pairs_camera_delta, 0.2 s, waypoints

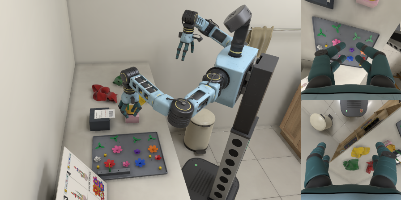R 206 -276 1519, -5 80 59, -53 48 -70, 112, tips 19 -66 131, 19 66 131, -19 66 131, -19 -66 131. L -103 65 1286, -5 80 60, 92 -19 33, 23, tips 19 20 131, 19 -20 131, -19 -20 131, -19 19 131. Base. Camera 1855, 6 -80 -59

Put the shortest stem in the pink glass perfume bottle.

R: position x=+0 y=+0 z=+0 rotation rx=+0.0 ry=+0.0 rz=+0.1 | L: position x=-19 y=+36 z=-25 rotation rx=+0.3 ry=-9.1 rz=-6.2 grip=+1 thumb thumb_x=+0 thumb_y=-1 thumb_z=-1 index index_x=+0 index_y=+1 index_z=-1 middle middle_x=+0 middle_y=-1 middle_z=-1 ring ring_x=+0 ring_y=+0 ring_z=+0
